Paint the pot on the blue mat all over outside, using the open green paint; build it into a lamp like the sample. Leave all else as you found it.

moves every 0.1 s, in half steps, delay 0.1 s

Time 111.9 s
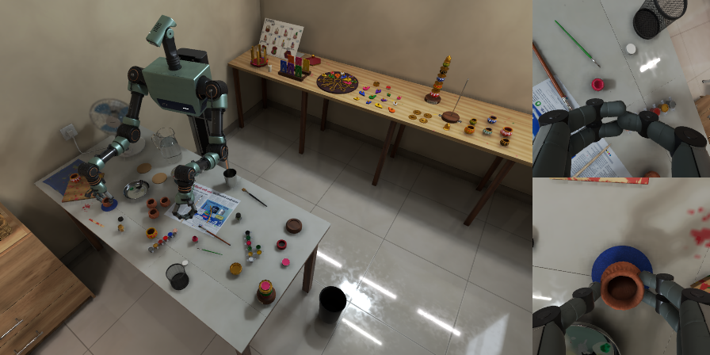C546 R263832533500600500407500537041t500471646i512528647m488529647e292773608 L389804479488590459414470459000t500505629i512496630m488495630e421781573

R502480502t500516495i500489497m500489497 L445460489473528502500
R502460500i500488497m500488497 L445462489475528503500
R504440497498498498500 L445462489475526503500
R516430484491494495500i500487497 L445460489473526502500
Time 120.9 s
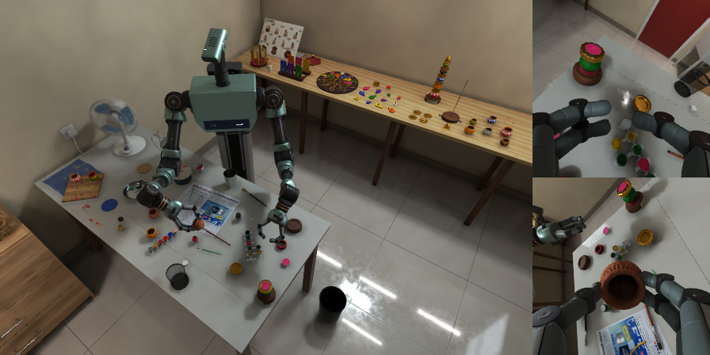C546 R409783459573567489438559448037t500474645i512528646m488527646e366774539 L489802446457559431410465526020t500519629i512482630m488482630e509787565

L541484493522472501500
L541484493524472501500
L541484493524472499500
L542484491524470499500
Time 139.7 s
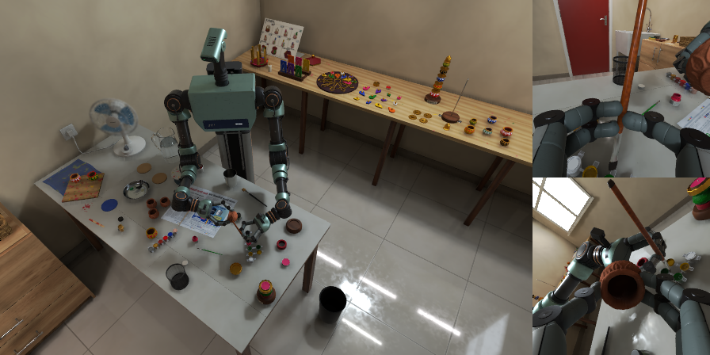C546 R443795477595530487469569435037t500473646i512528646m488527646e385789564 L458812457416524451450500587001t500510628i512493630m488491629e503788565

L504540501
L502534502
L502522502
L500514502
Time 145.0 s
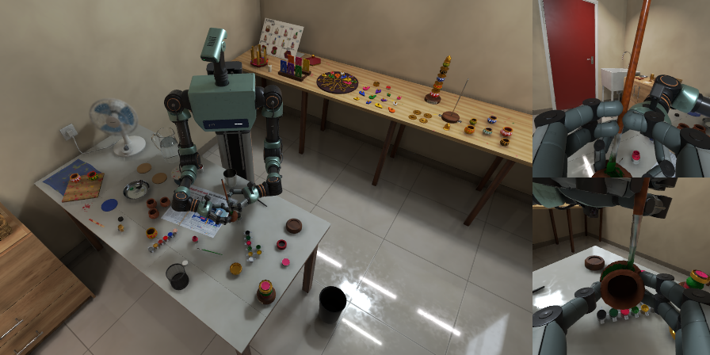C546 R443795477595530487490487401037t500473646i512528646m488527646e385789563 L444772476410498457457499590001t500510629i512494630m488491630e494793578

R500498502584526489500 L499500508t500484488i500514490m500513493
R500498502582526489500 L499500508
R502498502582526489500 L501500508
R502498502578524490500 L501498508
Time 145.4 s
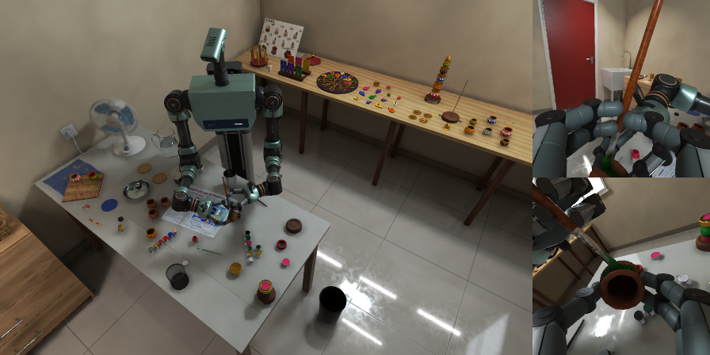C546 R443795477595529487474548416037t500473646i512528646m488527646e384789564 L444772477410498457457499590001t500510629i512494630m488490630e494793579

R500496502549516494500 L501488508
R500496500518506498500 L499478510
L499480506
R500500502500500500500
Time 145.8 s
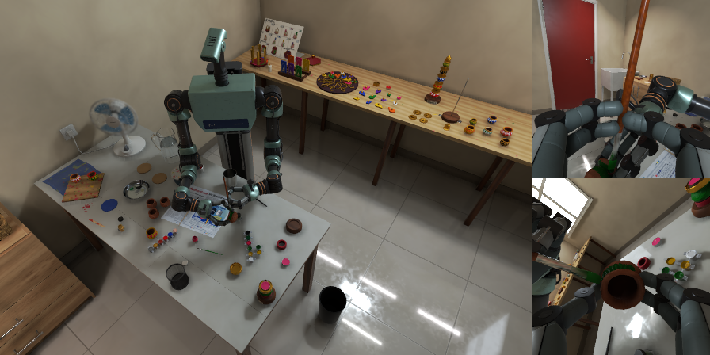C546 R443795476595530487469571437037t500473646i512528646m488527646e385789563 L444770479410498457457499591000t500510629i512493630m488491630e494793580

hold
hold
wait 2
L494496503
L489496505
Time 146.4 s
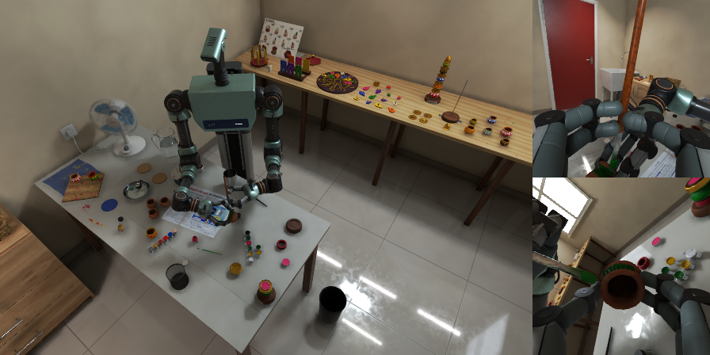C546 R443795476595530487469571437037t500473646i512528646m488527646e385789563 L444769479410498457457499590000t500510629i512493630m488491630e495793580

Rt500514496 L490504503
R500498502494498501500 L496512499
R500498502465490503500 L501508496
R502496502434480507500 L501500494
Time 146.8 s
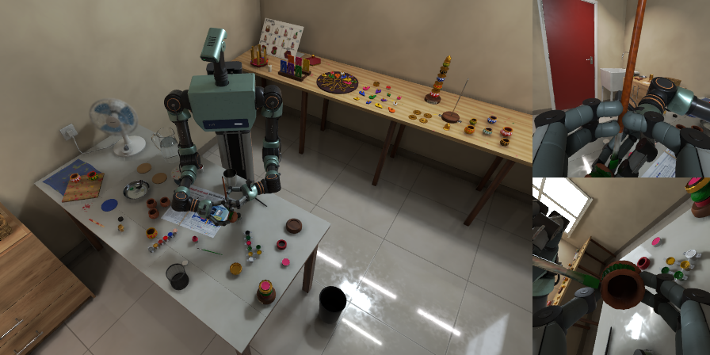C546 R443795477595530487469571436037t500473646i512528646m488527646e385789563 L442770479410498457457499590000t500510629i512493630m488491630e493793580

R499496504420474511500 L501496494
R499496504416474511500 L499496496
R500498502416474511500 L499498496
R500498502414474511500 L501498496
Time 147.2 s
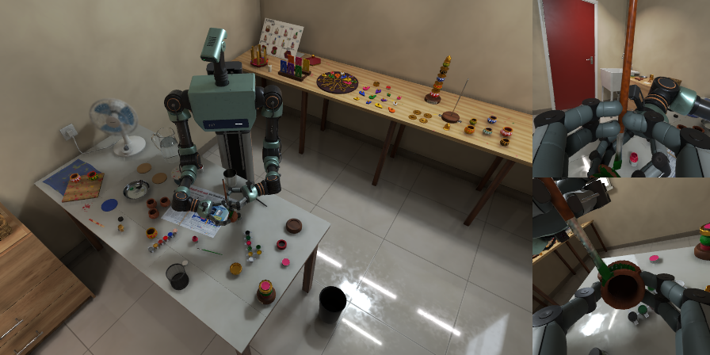C546 R443795477595530486479524405037t500473646i512528646m488527647e385789564 L443771477410498457457499590000t500510629i512493631m488492630e493793579

R500498502416474511500 L500496498
R500498502422476510500 L498496498
R500498502453484506500 L499486496
R500498502481494504500 L506478497
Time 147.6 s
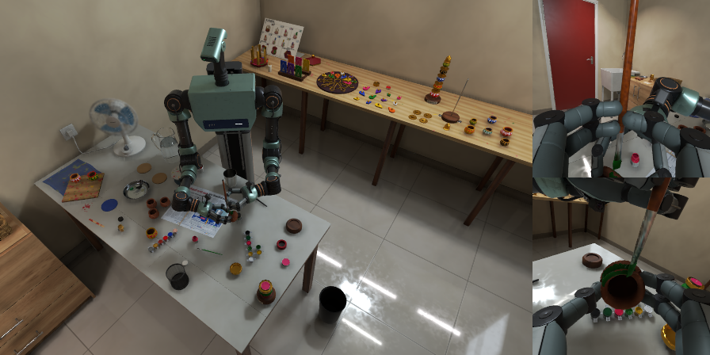C546 R443795477595529486496470405037t500473646i512528646m488527647e385789564 L443771476410498457457499590000t500510629i512493630m488492630e493792578

L542490502
L580510507
L589534500500500498500
R502498502496498499500 L571550485503498494500
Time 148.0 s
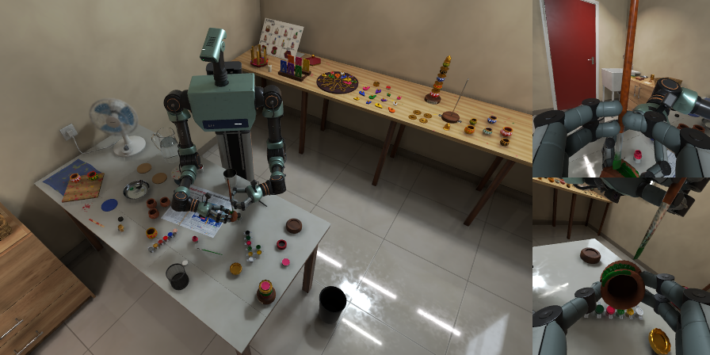C546 R443795477595530487501456410037t500473646i512528646m488527647e385789563 L448769475410499457457499590000t500510629i512493630m488492630e503792577

R498498502465490503500 L537568467506496489500
R496498501432480509500 L506582456506494483500
R496498501416474511500 L492590453509492481500
R498498502416472511500 L492590453509492481500
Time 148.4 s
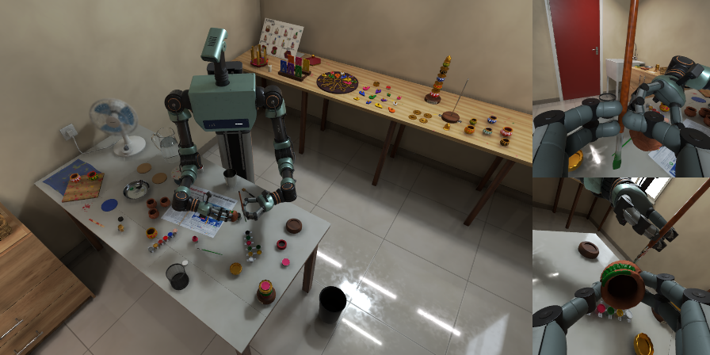C546 R443795477594530486509435425037t500473646i512528646m488527647e385789564 L461784469411507455455499589000t500510629i512493630m488492630e510790574

R500498502414472511500 L494590453509492481500
R502498502412472512500 L493592459509494481500
R500498502412474512500 L495582475506496487500
R500496502418476509500 L497566492
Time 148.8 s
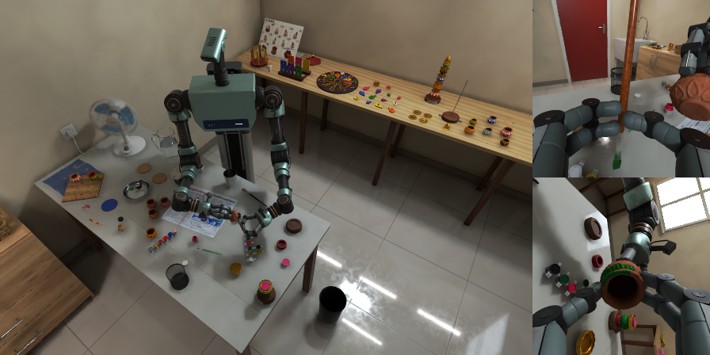C546 R443795477595529487525407473037t500473646i512528646m488527647e385789563 L459802460414520452451500587000t500510629i512493630m488492630e504788566

R499496504449484505500 L500538500
R499498504
hold
R500498502500500500500
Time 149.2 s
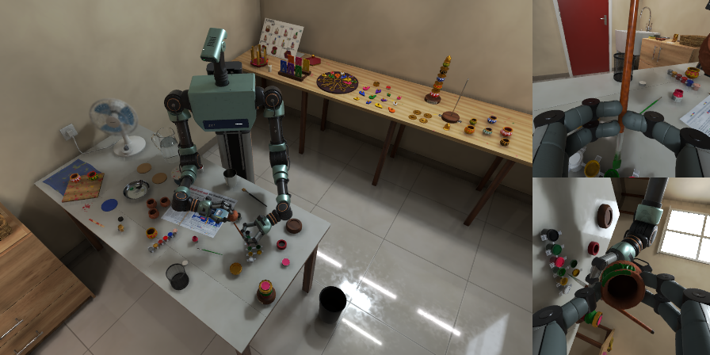C546 R443795477595529487532408521037t500473646i512528646m488527647e385789564 L459814457416524452450500587000t500510629i512493630m488492630e503788564

L500500502
L504510499
L506522497
L506528497
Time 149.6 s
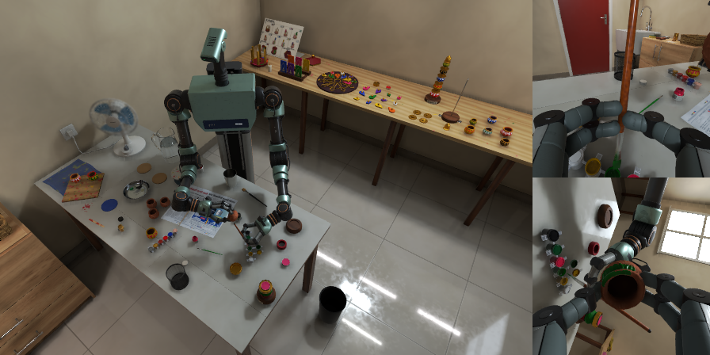C546 R443795477595529487532408521037t500473646i512528646m488527647e385789564 L460816457416524452450500587000t500510629i512493630m488492630e503787564

L504528499
L502522500
L500512502
L498504502
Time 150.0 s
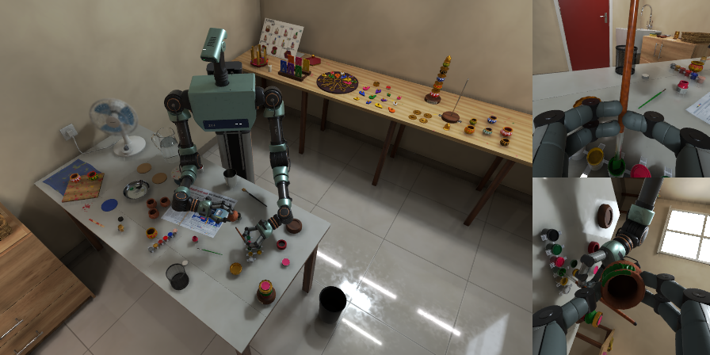C546 R443795477595529487532408521037t500473646i512528646m488527647e385789564 L460822456416524451450500587000t500510629i512493630m488492630e503786561

hold
L500490502
L502472502
L500442502
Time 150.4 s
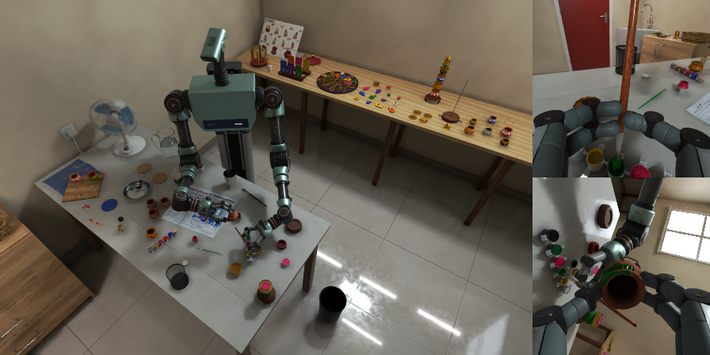C546 R443795477595529487532408521037t500473646i512528646m488527647e385789564 L460821456416524451450500587000t500510629i512493630m488492630e503786561

L499420504502500500500
L497412504510504503500
L496416503519508509500
L496426503525512511500
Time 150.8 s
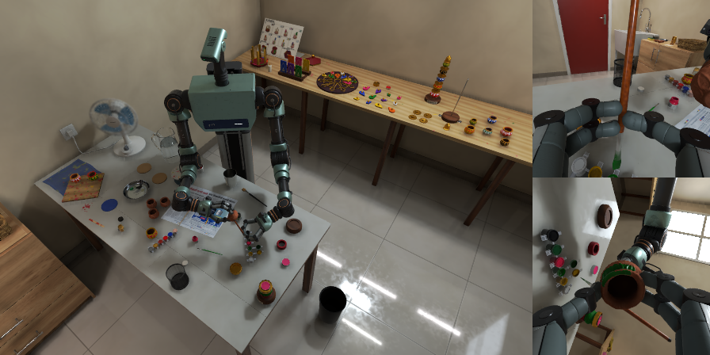C546 R443795477595529487532408521037t500473646i512528646m488527647e385789564 L460805456415525454452495587000t500510629i512493630m488492630e504787563

L496432503529512512500
L496434503533512512500
L493436505532514514500
L491436505533514512500
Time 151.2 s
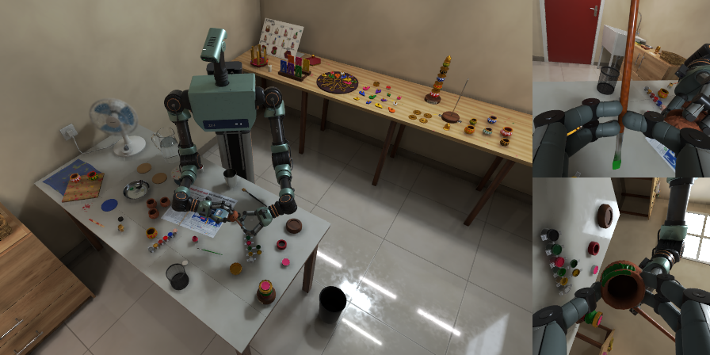C546 R443795477595529487532408521037t500473646i512528646m488527647e385789564 L459790457409526468461471587000t500510629i512493630m488492630e506783556

Rt500514495i500486496 L486442502531514510500
L472452498531512506500
L458466494534512503500
L446476493532510500500
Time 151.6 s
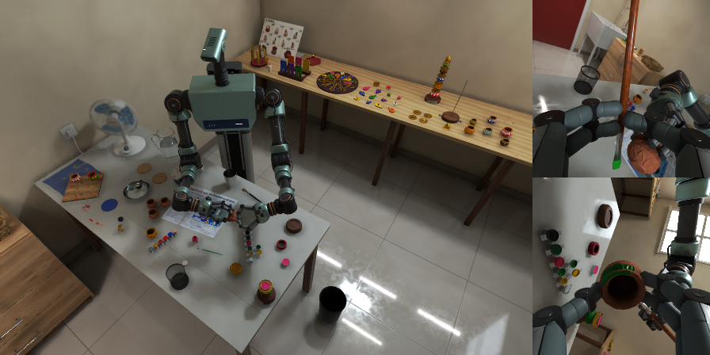C546 R443795477595529487532408521037t500473645i512528646m488527647e385789564 L455780457405526483471449581000t500510629i512493630m488492630e505777547

L442482494531510498500
L451488507521506497500
L467488520508502497500
L485492520
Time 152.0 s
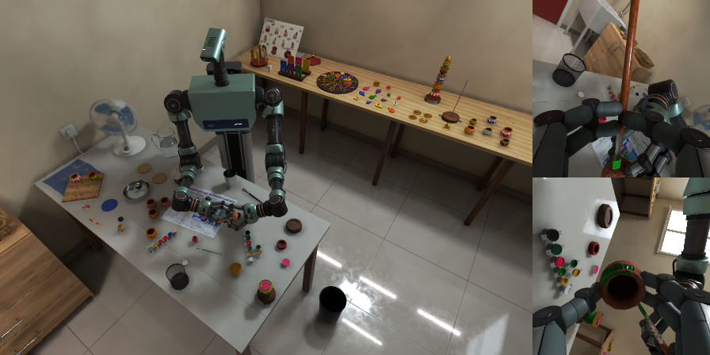C546 R443795476595529487532408521037t500473645i512528646m488527647e385789564 L444777457405530494475435571000t500510629i512493630m488492630e498771540

hold
hold
hold
hold
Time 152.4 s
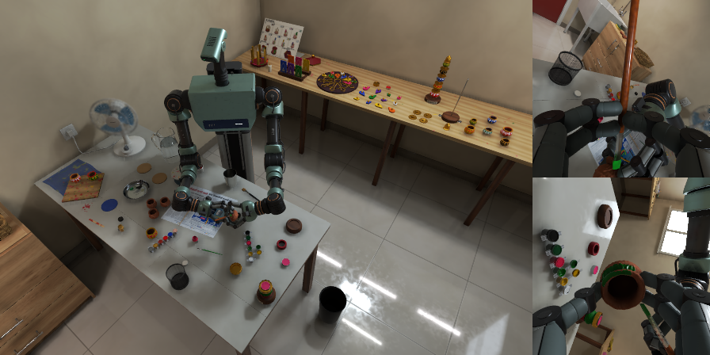C546 R443795477595529487532408521037t500473645i512528646m488527647e385789564 L443776459405530494475434571000t500510629i512493630m488492630e496773541

hold
L499506510
R500498502494498501500 L500514516
R500498502465490505500 L498514512
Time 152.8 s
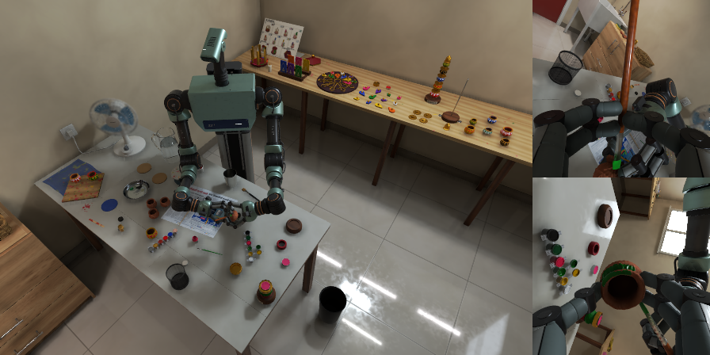C546 R443795477595529487532408522037t500473645i512528646m488527647e385789564 L443777460405530494475434571000t500510629i512493630m488492630e496773542

R500498502434480509500 L498506502
R500498502420474509500 L498506498
R500496502416474511500 L498506498
R500496502416474511500 L498506498
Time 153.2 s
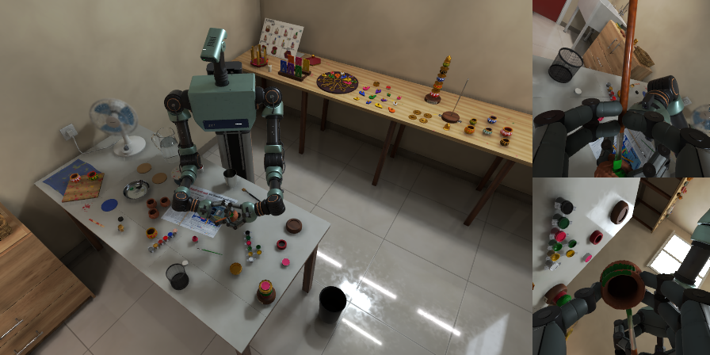C546 R443796477595530487532425559037t500473645i512528646m488527647e385789564 L442779460405530494475434571000t500510629i512493630m488492630e496774543

R500496502416474511500 L496504497
R500496502416474511500 L496504497
R498496502420476509500 L496504497
R498498502449484505500 L499502496
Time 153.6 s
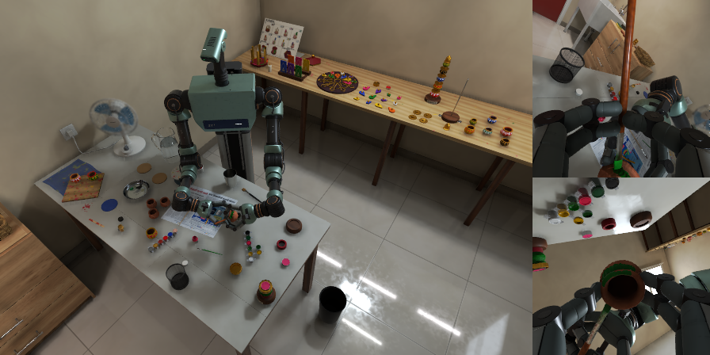C546 R443795477594530487519485597037t500473645i512528646m488527647e385789564 L442781459405530494475434571000t500510629i512493630m488492630e496773542

R500498502482494502500 L497496496
L492494503
R500498502 L487496510
L492498515
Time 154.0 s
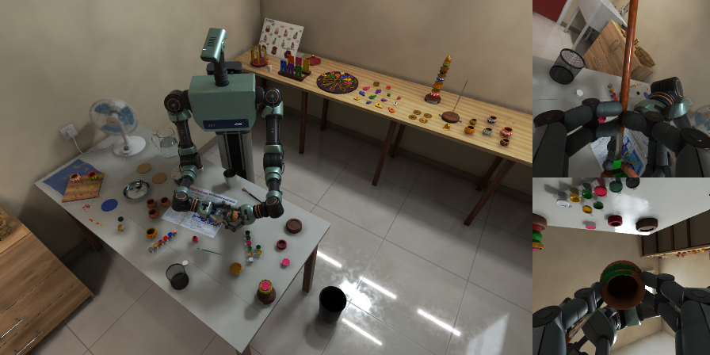C546 R443795477595529487514500599037t500473645i512528646m488527647e385789564 L441781458405530494475434571000t500510629i512493630m488492630e495772541

R500498502506502499500 L498500514
R500498502535512497500 L503498510
R500498502564520492500 L503494506
R500496502580526489500 L501492506m500513491
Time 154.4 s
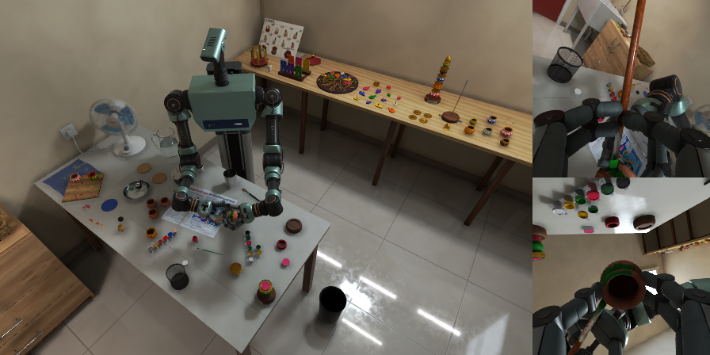C546 R443795477595530486519483597037t500474645i512528646m488527647e385789564 L440780460405530494475435571001t500510629i512493630m488491630e495774543

R500498502584526489500 L501492506
R500498502582526489500 L501492506
R500498500584526489500 L503492506
R500498502582526489500 L501494506
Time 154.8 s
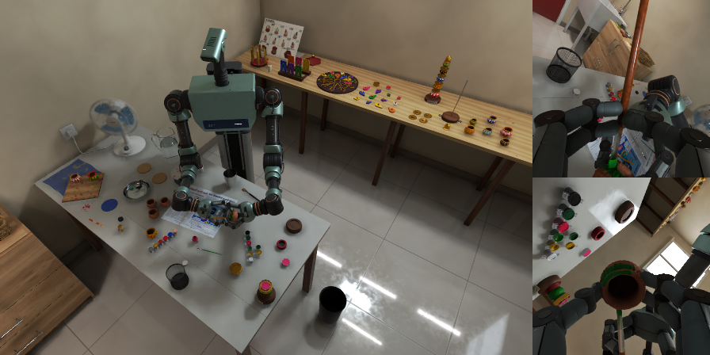C546 R443795477595529486531429563037t500474645i512528646m488527647e385789564 L441779461405530494475435571001t500510629i512493630m488491630e495775543

R500498502576524490500 L501492506
R500498502549516493500 L500484500
L497476492
R500498502504500501500 L493478493
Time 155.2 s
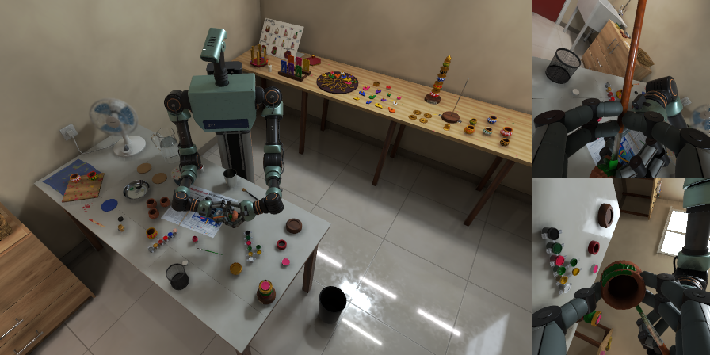C546 R443795477595529486532408523037t500474645i512528646m488527647e385789564 L441778461405530494475435571000t500510629i512493630m488491630e495775543

L488488500
hold
hold
Rt500513497m500489497
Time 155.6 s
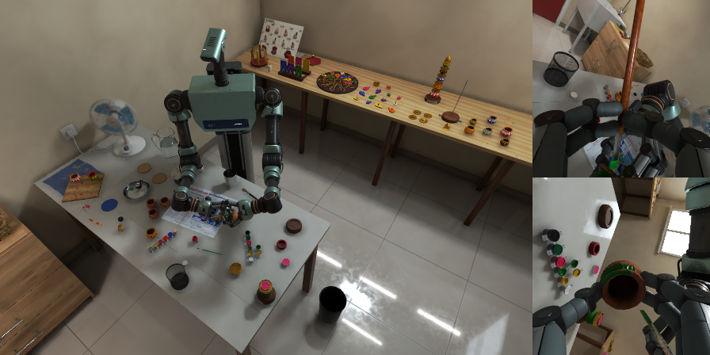C546 R443795477595530487532408521037t500474645i512528646m488527647e385789564 L439775460405530494475435571000t500510629i512493630m488491630e494773542

hold
hold
hold
L501506506
R500498502494498499500 L501512510
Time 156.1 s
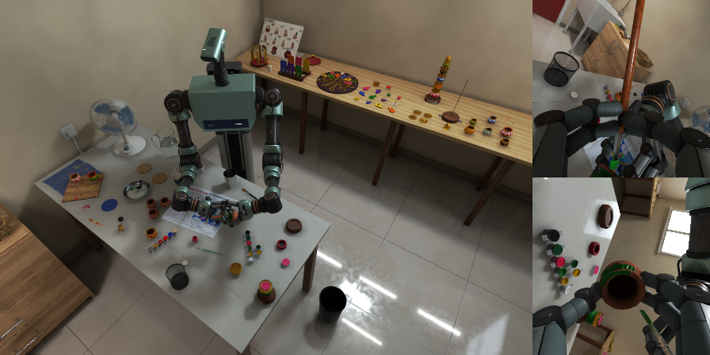C546 R443795477595530487532408521037t500473645i512528646m488527646e385789564 L439775460405530494475435571000t500510629i512493630m488491630e494773542

R500498502465490503500 L499510508
R500498502434480509500 L498506502
R500498502418474511500 L498506498
R500496502416474511500 L498506498
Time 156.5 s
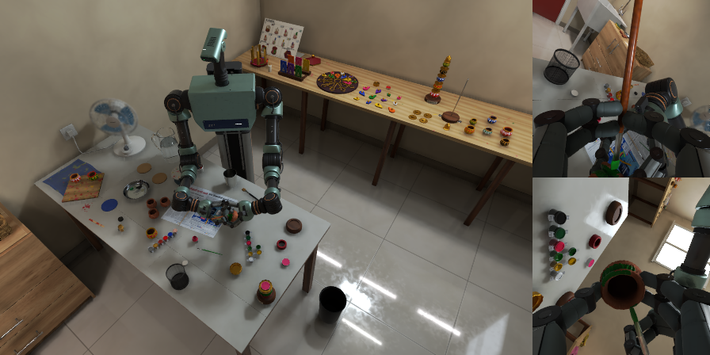C546 R443795477595530486533417545037t500473645i512528646m488527646e385789564 L439777461405530494475434571000t500510629i512493630m488491630e494774543

R500496502418474511500 L496504497
R500496502416474511500 L496504499
R500498502414474511500 L496506499
R500498502420476509500 L496506497
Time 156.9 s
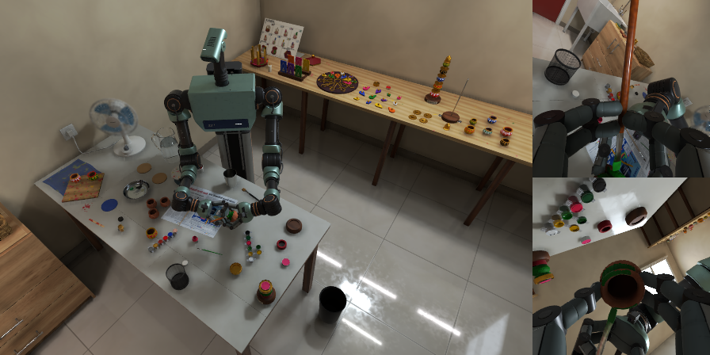C546 R443795477595530487523470593037t500473645i512528646m488526646e385789564 L438779460405530494475434571000t500510629i512493630m488492629e494774542

R500496502449484505500 L495498491
L502490486
L532486484496500501500
L566490491490498501500
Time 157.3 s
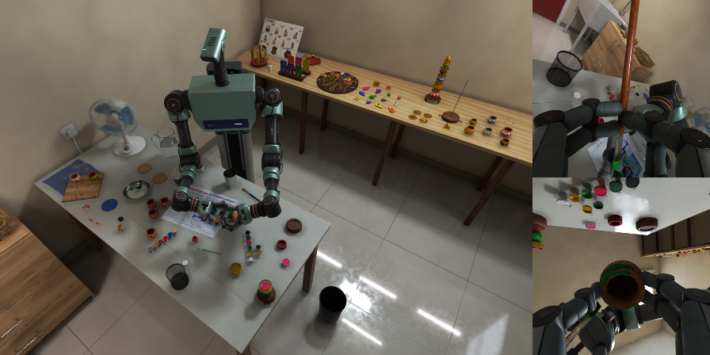C546 R443795477595529487514500599037t500473645i512528646m488527646e385789564 L439779457405530494475435571000t500510629i512493630m488492630e493772540

R502498502 L574498502482494502500
L567506511473490504500
L551516513467490502500
L537524511468490498500
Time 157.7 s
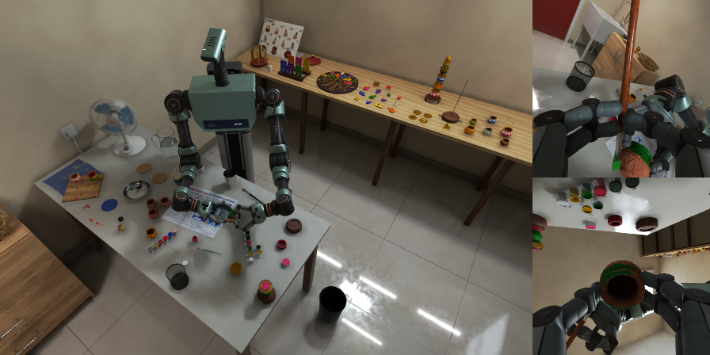C546 R443795477595529487514499599037t500473645i512528646m488527646e385789564 L454779457405527485472446579000t500510629i512493630m488492630e503774543

L525536507468488496500
L516548504469488492500
L508554501469488490500
L504556501469488488500
